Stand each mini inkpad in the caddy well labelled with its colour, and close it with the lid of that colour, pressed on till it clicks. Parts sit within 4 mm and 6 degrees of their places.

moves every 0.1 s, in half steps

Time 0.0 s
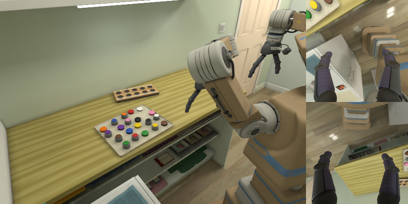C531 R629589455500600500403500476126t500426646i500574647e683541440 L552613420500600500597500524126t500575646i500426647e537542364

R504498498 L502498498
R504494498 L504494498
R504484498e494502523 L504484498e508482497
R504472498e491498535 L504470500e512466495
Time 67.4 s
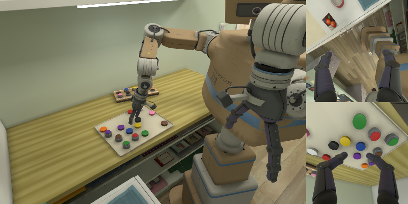C531 R472642442471595512463500407047t500468646i500532647e500549476 L549573322500600500483500598126t500575646i500426647e608498310

R509526431500498504500
R507528451500498504500
R505526473
R505518489498498502500
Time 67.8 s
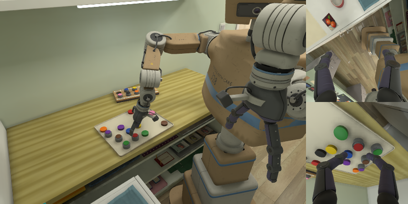C531 R473649428469594512464500407047t500468646i500532647e502555463 L549573322500600500483500598126t500575646i500426647e608498310

R502508498
hold
hold
R502498502
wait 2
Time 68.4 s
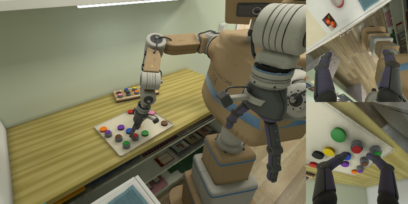C531 R474651427468594512465500406047t500468646i500532647e502556463 L549572322500600500483500598126t500575646i500426647e608498310

hold
hold
R501498506
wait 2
R502498504
hold
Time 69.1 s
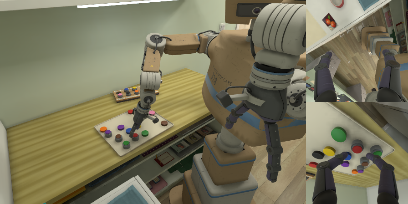C531 R473651427468594512465500406047t500468646i500532647e502556463 L549572322500600500483500598126t500575646i500426647e608498310

R502504502
R504520502
R504532502t500505500i500495500
R502530502
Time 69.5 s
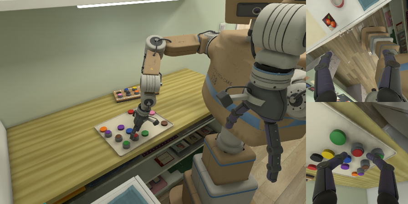C531 R474655427468594512465500406046t500468646i500531647e502559463 L549572322500600500483500598126t500575646i500426647e608498310

R502518502i500495500
R502506502500500500500t500505500i500495500
Ri500495500
Rt500504500i500495500
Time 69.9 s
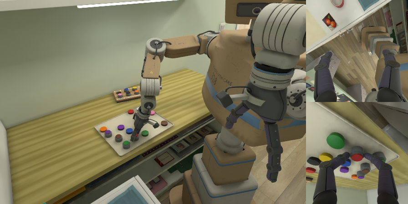C531 R474658427468594512465500406035t500474646i500526647e502561462 L549572322500600500483500598126t500575646i500426647e608498310

R502494504t500503499i500494498
R502484504t500510497i500484495
R500470504t500516494i500475490
R497452512t500518494i500475490
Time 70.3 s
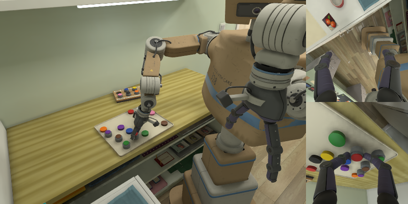C531 R474655427468594512465500406032t500475646i500524646e502559463 L549572322500600500483500598126t500575646i500426647e608498310

R493442529t500518494i500475491e495454529
R483446556i500475491e491454553
R474454583e489462577
R469468599e493472589
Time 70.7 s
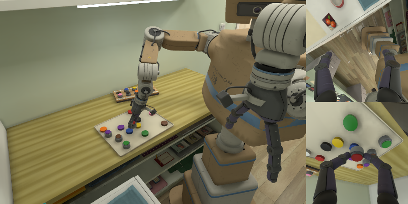C531 R471645436468594512465500406031t500476646i500524646e500549475 L549572322500600500483500598126t500575646i500426647e608497310

R468480604
R466488606
R466494606
R464498608
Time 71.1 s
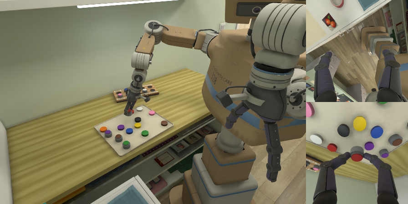C531 R463641458468594511465499406031t500476646i500524646e500547495 L549572322500600500483500598126t500575646i500426647e608498310

R464498608
R466498606
R466498608
R464496608e524518564
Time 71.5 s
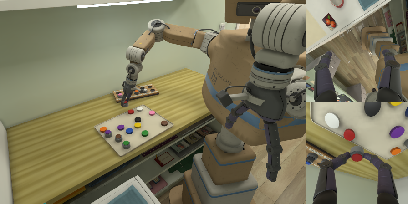C531 R455641484468594511465500406031t500476646i500524646e505548513 L549572322500600500483500598126t500575646i500426647e608498310

R464496606e526524560
R466498606
R466498606
R466496604502500502500
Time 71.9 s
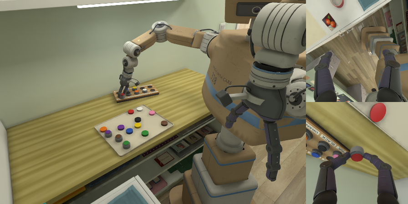C531 R446641507468594511465499406031t500476646i500524646e511552524 L549572322500600500483500598126t500575646i500426647e608498310

R466498606
R466502606
R467506600
R469514591
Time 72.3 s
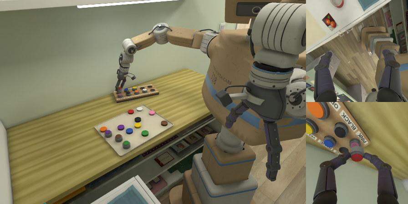C531 R440642528468594512465500406031t500476646i500524646e512556526 L549572322500600500483500598126t500575646i500426647e608498310

R473520577
R482526558
R489528535
R496526517
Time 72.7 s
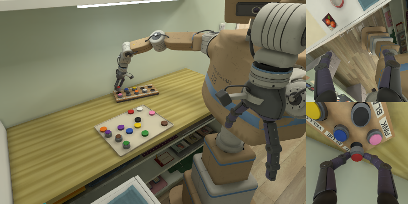C531 R434648543468594512465500406031t500476646i500524646e507565519 L549572322500600500483500598126t500575646i500426647e608498310

R500520504
R502512500
R502504498
hold
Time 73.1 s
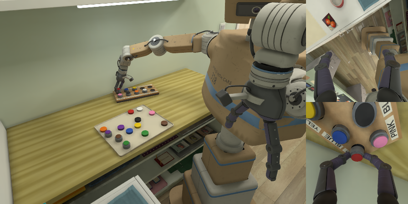C531 R433652545468594512465500406031t500476646i500524646e506569516 L549572322500600500483500598126t500575646i500426647e608498310

hold
hold
hold
R506496497
R508494495
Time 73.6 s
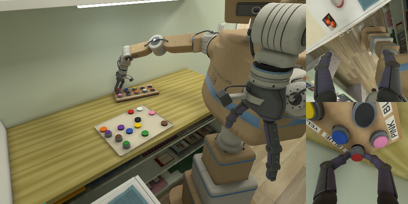C531 R434653545468594512465500406031t500476646i500524646e506569516 L549572322500600500483500598126t500575646i500426647e608498310

R507494493
hold
hold
hold
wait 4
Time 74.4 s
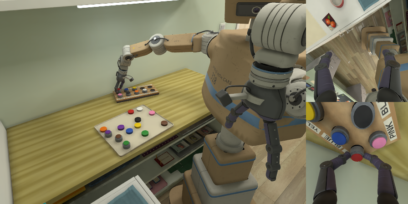C531 R434652544468594512465500406031t500476646i500524646e507568517 L549572322500600500483500598126t500575646i500426647e608498310

R502500500
R502504500t500513496i500481494
R502506498t500505499i500493499
R504508498t500499500i500501500
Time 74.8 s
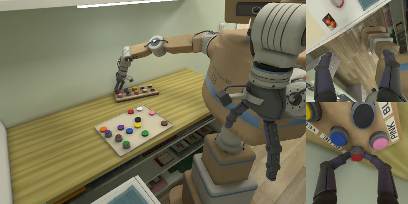C531 R433654544468594512465500406033t500475646i500525647e506570516 L549572322500600500483500598126t500575646i500426647e608498310

R504506500t500497500i500503500
Rt500495500i500504500
R504496498
Ri500503500
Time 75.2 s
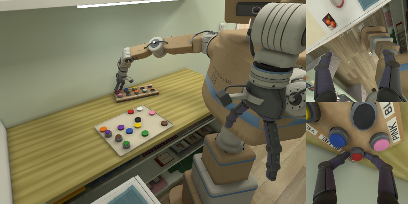C531 R433655545468594512465500406040t500471646i500527647e506571515 L549572322500600500483500598126t500575646i500426647e608498310

hold
hold
R504486498t500498500i500503500
R504472496
R505456485498498500500t500498500
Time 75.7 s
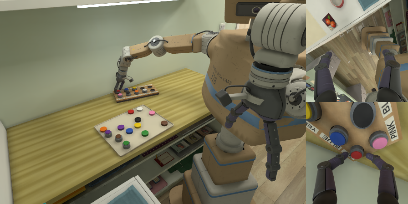C531 R433653544468594512465500406045t500469646i500531647e506569516 L549572322500600500483500598126t500575646i500426647e608498310

R507446471498496500500
R508450441500492500500t500499500
R510458413500488500500
R508472399500488498500
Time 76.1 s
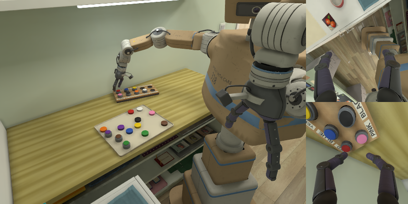C531 R434644535467594510469500405047t500468646i500532647e509559522 L549572322500600500483500598126t500575646i500426647e608498310

R507482389500486498500
R507490385500486500500
R509494389500486500500
R509496391500486500500e480492462
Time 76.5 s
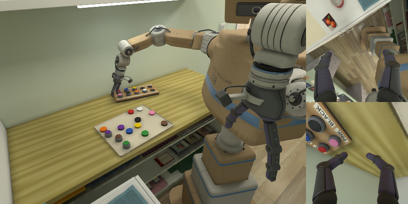C531 R435641509466594507480500402047t500468646i500532647e507556519 L549572322500600500483500598126t500575646i500426647e608498310

R509498387498486500500e477492452 Le496498500
R507498389498486498500
R508496393500486498500
R507494391500486500500
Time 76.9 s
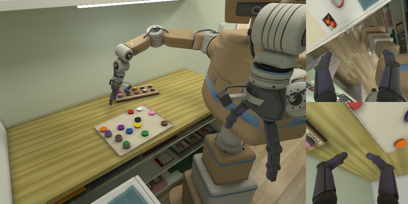C531 R436641484466594503491500400047t500468646i500532647e503555508 L549572322500600500483500598126t500575646i500426647e608497310

R507498391498486500500
R507500389500484500500
R507500391500486500500
R507504391500486500500
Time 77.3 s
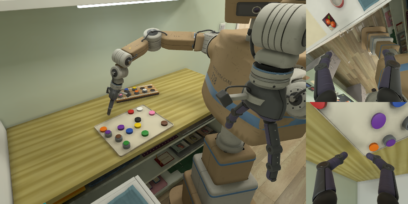C531 R437641460466594500501500400047t500468646i500532647e499556493 L549572322500600500483500598126t500575646i500426647e608497310

R508512393498486500500
R507520409498486502500
R507526423498486502500
R505528451500488500500
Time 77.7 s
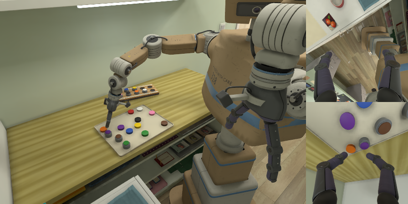C531 R438645441466594496511500401047t500468646i500532647e499561477 L549573322500600500483500598126t500575646i500426647e608497310

R503526472500492500500
R503518488
R504508498500498500500
R502502502
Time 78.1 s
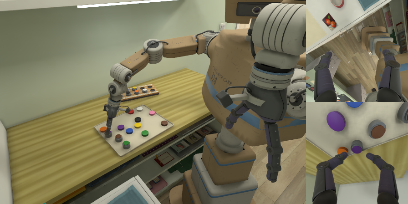C531 R438650435467594495516500401047t500468646i500532647e500564471 L549572322500600500483500598126t500575646i500426647e608497310

R502498502498498502500
hold
R502496504500500500500
hold
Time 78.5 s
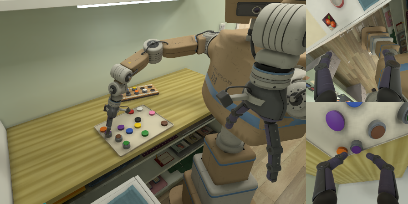C531 R438651434466594494517500401047t500468646i500532647e500564472 L549572322500600500483500598126t500575646i500426647e608497310

hold
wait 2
R502498504
R503500506
hold
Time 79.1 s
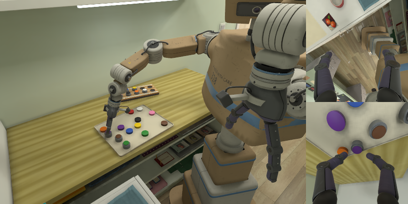C531 R438651435466594494517500401047t500468646i500532647e500564472 L549572322500600500483500598126t500575646i500426647e608497310

hold
R502496504
hold
R502504504
R502522504
R502534502t500505500i500495500
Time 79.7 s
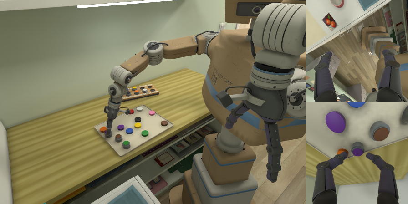C531 R438654435467594495516500401047t500468646i500532647e500566472 L549572322500600500483500598126t500575646i500426647e608497310

R504528502
R504516502i500495500
Rt500505500i500495500
Ri500495500
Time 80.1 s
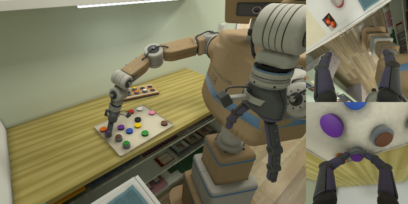C531 R438658435466594495517500401036t500474646i500526647e500569470 L549572322500600500483500598126t500575646i500426647e608497310

Rt500504500i500495500
R502492504t500502500i500496499
R502482504t500509497i500486495
R503468506t500515494i500477491e497474506
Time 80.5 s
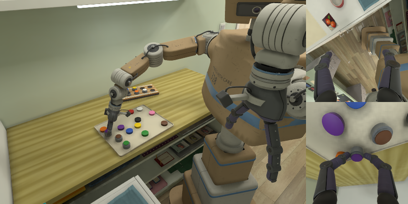C531 R438655435466594494517500401032t500475646i500524646e500568471 L549573322500600500483500598126t500575646i500426647e608497310

R503452514500496500500t500518493i500475490
R505442532500494500500t500518494i500474491
R508444562500490500500i500474490
R510454587500486500500
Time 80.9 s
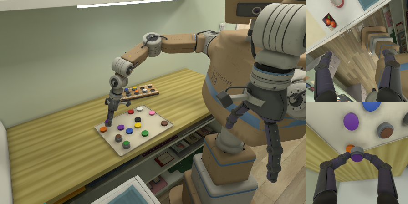C531 R438644444466594493522500403031t500476645i500524646e498559482 L549573322500600500483500598126t500575646i500426647e608498310

R512468603500484498500
R512480607500484498500
R517490609500484500500e524482600
R521496611500484500500
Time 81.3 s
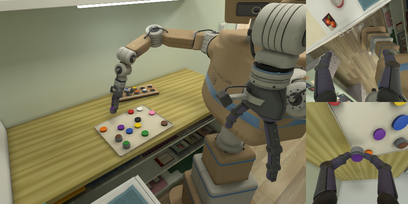C531 R441641467467594489534500406031t500476645i500524646e502554505 L549572322500600500483500598126t500575646i500426647e608498310

R526496606500484498500
R530496606500484498500
R532498603500484500500
R534498605500484500500
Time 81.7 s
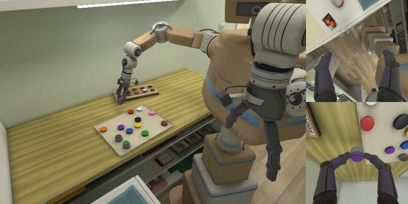C531 R448641490469594484545500411031t500476645i500524646e511553525 L549572322500600500483500598126t500575646i500426647e608498310

R535498607500484500500
R532498603500484500500
R532496603500484500500
R532498603502484500500
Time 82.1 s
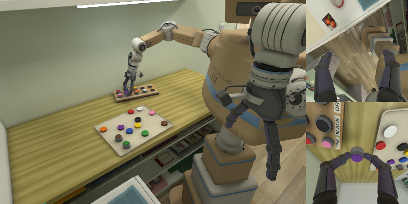C531 R454641511471594481555500416031t500476645i500524646e523554539 L549572322500600500483500598126t500575646i500426647e608497310

R532498601502484500500
R534496601500484500500
R540498603500484500500
R542498598502484500500e526518516
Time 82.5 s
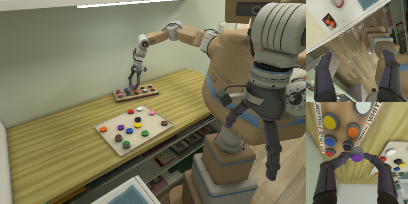C531 R463641536474594477565500424031t500476645i500524646e532556546 L549572322500600500483500598126t500575646i500426647e608497310

R548502598502484500500
R549510594500484500500
R546516584502484500500
R539522569502484500500
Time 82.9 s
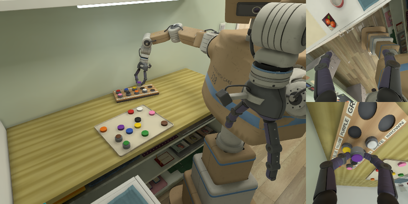C531 R472645555477594474574500433031t500476645i500524646e536559548 L549572322500600500483500598126t500575646i500426647e608498310

R529526549502484500500
R519528532502484500500
R510526515500488500500
R504518504500492500500
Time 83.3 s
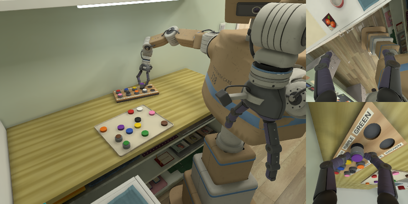C531 R476651561480594472580499441031t500476645i500524646e531563545 L549572322500600500483500598126t500575646i500426647e608498310

R504510500502496500500
R502504498
hold
hold
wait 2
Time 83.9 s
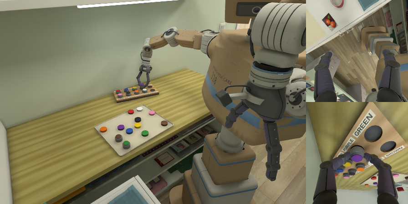C531 R476653561480594472581500442031t500476645i500524646e530564544 L549572322500600500483500598126t500575646i500426647e608498310

hold
R503494494
hold
hold
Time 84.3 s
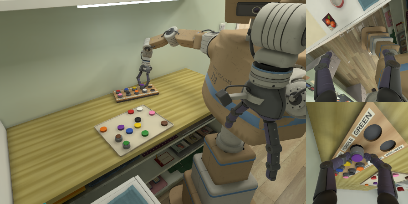C531 R476652561480594472581500442031t500476645i500524646e531564544 L549572322500600500483500598126t500575646i500426647e608498310

R502496498
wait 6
R502500500
R502504500500498500500t500513496i500480494
R502506498t500504499i500493499
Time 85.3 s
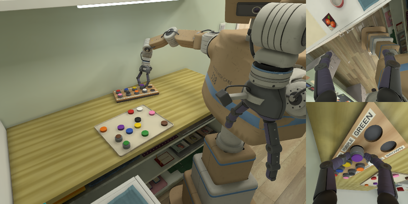C531 R476653561481594472582499442031t500476645i500524646e530564544 L549572322500600500483500598126t500575646i500426647e608498310

R502508498t500499500i500501500
R504506498t500497500i500503500
R504500500t500495500i500504500
R502498500
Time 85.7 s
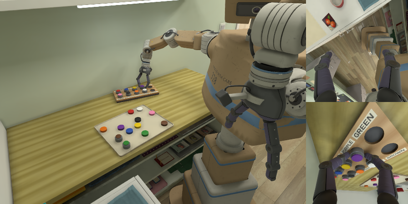C531 R476655561481594472582499442038t500473646i500527647e529566544 L549572322500600500483500598126t500575646i500426647e608498310

Ri500503500
hold
hold
R502484498t500498500i500504500
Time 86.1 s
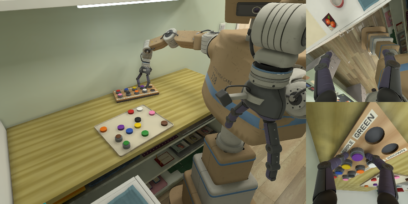C531 R476655561481594472582500442042t500470646i500529646e529566543 L549572322500600500483500598126t500575646i500426647e608498310

R502470496t500497500i500505500
R500456484i500503500e509478505
R499446468502498500500i500501500e513476511
R494448438502494500500
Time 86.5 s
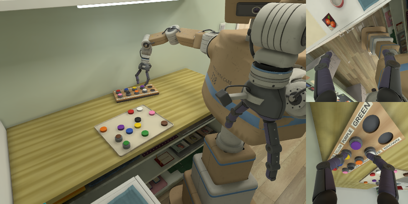C531 R475646556481594473582500443048t500467646i500532647e532561545 L549572322500600500483500598126t500575646i500426647e608498310

R490460413502494498500
R486472395502492498500
R485482387502492498500
R483490383502492498500
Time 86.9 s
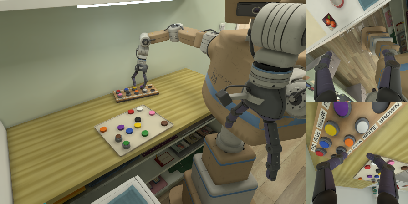C531 R471641534483595474585500448048t500467646i500532647e535558547 L549572322500600500483500598126t500575646i500426647e608498310

R483494387502492498500
R483496387502492498500
R485496387502492498500
R485496385504492498500e446490461
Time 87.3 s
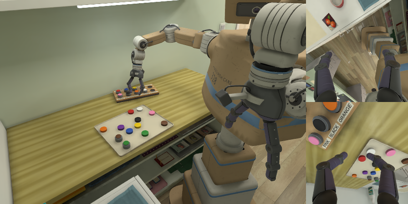C531 R467641509487596475588500453048t500467646i500532647e527558542 L549572322500600500483500598126t500575646i500426647e608498310

R483496385504492500500e443488453
R483496389502492500500
R485496389502492498500
R485496387502492498500
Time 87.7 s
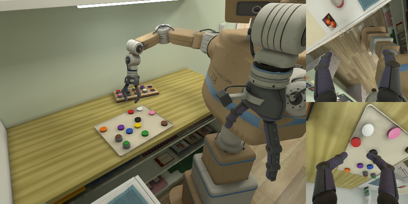C531 R463641485490597477591500458048t500467646i500532647e515556530 L549572322500600500483500598126t500575646i500426647e608497310

R483496389504492500500
R483496387504492500500
R485496387502492498500
R485498387502492500500
